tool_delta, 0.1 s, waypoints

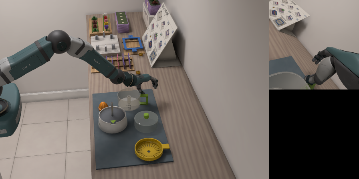R 64 1044 1494, 35 92 18, 82 -39 42, 53, tips 16 13 124, 21 82 125, 4 82 125. Base. Camera 1126, -1 57 82, 100 1 0

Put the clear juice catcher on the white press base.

R451467486500500500503t499499500i500500500m500500500 B501500500
